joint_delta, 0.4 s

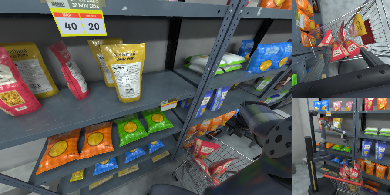R joints 27 14 97 -14 55 24, 412 -233 1135, 14 -30 -94, -71 -69 12, 98. Torso joints 577. Base. Head 13 38. Camera 25 173 1616, 77 18 -61, 23 -97 0

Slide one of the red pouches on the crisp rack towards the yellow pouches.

R318371538413555658500 B500500500 E499500
